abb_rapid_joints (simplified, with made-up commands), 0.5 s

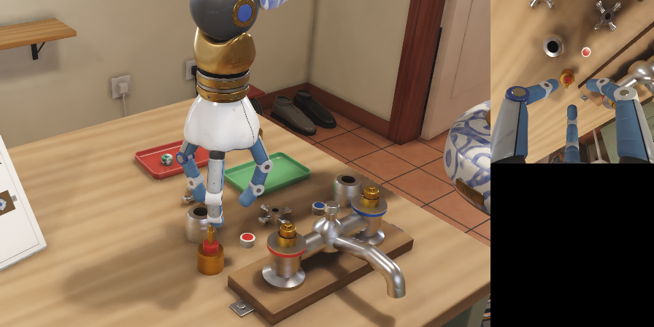R joints 9 52 21 60 -17 71 -105, 657 17 102, -1 0 -100, -43 90 1, 50, tips 0 -33 147, 28 17 146, -28 16 147. Torso joints 492. Camera 970 633 556, -42 -76 -50, -88 47 4
MoveAbsJ [8.7,52.4,20.9,60.2,-17.2,70.7,-105.1], v10, fine, tool0;
g_MoveTo 49.8;
Set_thumb [0.0,-33.0,147.1];
Set_index [28.4,16.7,146.3];
Set_middle [-28.5,16.3,146.7];
Set_torso [492.0];

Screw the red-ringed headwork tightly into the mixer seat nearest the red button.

MoveAbsJ [8.2,54.8,20.6,56.9,-17.7,70.8,-105.5], v30, fine, tool0;
g_MoveTo 49.5;
Set_thumb [0.0,-33.1,147.1];
Set_index [27.8,16.0,146.8];
Set_middle [-28.1,17.0,146.6];
